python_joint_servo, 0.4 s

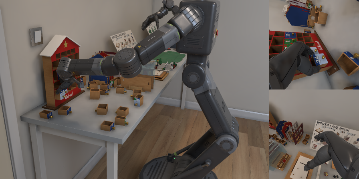R joints 3 61 34 99 90 -89 11, 382 -460 338, 0 50 -87, 100 0 0, 96, tips 15 -12 123, 21 106 124, 4 106 125, -13 107 122, -28 104 102. L joints 46 44 -46 57 105 -52 -119, 601 341 96, 62 2 -79, 0 100 2, 24, tips 15 -19 124, 14 -72 125, 6 -45 63, -10 -42 56, -22 -41 51. Torso joints 376. Base. Camera -179 1388 587, 32 -88 -35, -94 -35 3
right.servo_j([0.051, 1.060, 0.587, 1.733, 1.567, -1.557, 0.188])
right.gripper.move(0.096)
right.move_thumb(0.015, -0.012, 0.123)
right.move_index(0.021, 0.106, 0.124)
right.move_middle(0.004, 0.106, 0.125)
right.move_ring(-0.013, 0.107, 0.122)
right.move_little(-0.028, 0.104, 0.102)
left.servo_j([0.795, 0.772, -0.794, 1.000, 1.825, -0.914, -2.085])
left.gripper.move(0.024)
left.move_thumb(0.015, -0.019, 0.124)
left.move_index(0.014, -0.072, 0.125)
left.move_middle(0.006, -0.045, 0.063)
left.move_ring(-0.010, -0.042, 0.056)
left.move_little(-0.022, -0.041, 0.051)
torso.move(0.376)
base.move(0.000, 0.000, 0.000)

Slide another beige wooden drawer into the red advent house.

left.servo_j([0.805, 0.758, -0.793, 0.975, 1.824, -0.920, -2.097])
left.gripper.move(0.011)
left.move_thumb(0.015, -0.018, 0.124)
left.move_index(0.014, -0.073, 0.125)
left.move_middle(0.006, -0.044, 0.063)
left.move_ring(-0.011, -0.043, 0.056)
left.move_little(-0.021, -0.041, 0.051)
